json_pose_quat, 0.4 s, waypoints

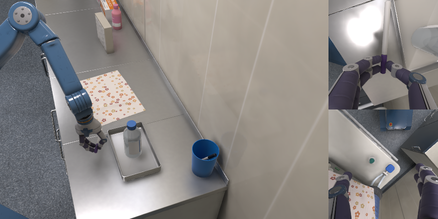R 546 -225 363, 0 0 -100, 0 100 0, 126, tips 0 -75 146, 12 74 147, -12 74 147. L 468 385 99, 12 3 -99, 90 41 12, 7, tips 0 13 145, 12 -11 147, -12 -11 147. Camera 999 -218 1052, -27 66 -70, 91 41 3
{"right": {"position": [0.546, -0.225, 0.363], "rotation": [0.001, 0.000, -1.000, 0.000], "gripper": 0.126, "thumb": [0.000, -0.075, 0.146], "index": [0.012, 0.074, 0.147], "middle": [-0.012, 0.074, 0.147]}, "left": {"position": [0.468, 0.385, 0.099], "rotation": [0.042, 0.540, 0.839, 0.046], "gripper": 0.007, "thumb": [0.000, 0.013, 0.145], "index": [0.012, -0.011, 0.147], "middle": [-0.012, -0.011, 0.147]}}

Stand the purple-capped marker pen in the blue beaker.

{"right": {"position": [0.547, -0.225, 0.362]}, "left": {"position": [0.550, 0.344, 0.135], "rotation": [0.196, 0.389, 0.896, 0.082], "gripper": 0.000, "thumb": [0.000, 0.002, 0.140], "index": [0.012, -0.002, 0.143], "middle": [-0.012, -0.002, 0.143]}}
